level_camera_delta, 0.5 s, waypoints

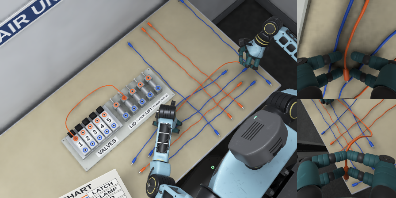R 345 1521 674, -41 82 -40, -12 39 91, 0, tips 19 -5 107, 19 6 109, -19 9 107, -19 -10 107. L 13 1711 456, 1 100 1, 94 0 -35, 13, tips 19 15 109, 19 -15 109, -19 -14 108, -19 14 108. Base. Camera 1703, -4 94 33, 100 4 0

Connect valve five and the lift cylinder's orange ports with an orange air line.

R500500500t500511490i500482482m500484485r500517485 L503505499500500500501t500501500i500499500m500500501r500501502 B500500500
